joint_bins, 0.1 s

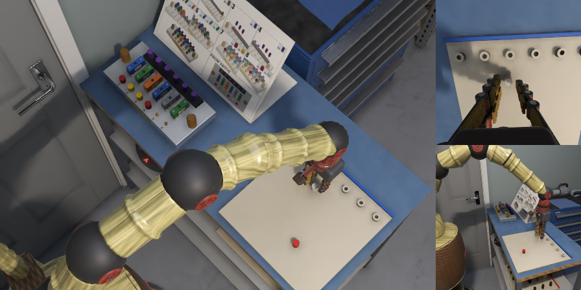R joints 6 32 25 72 0 50 -11, 709 -65 60, 0 0 -100, 10 -100 0, 30. Torso joints 250. Camera 185 -400 1658, 22 33 -92, 80 -60 -3

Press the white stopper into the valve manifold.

128 129 128 128 128 127 128 58 128
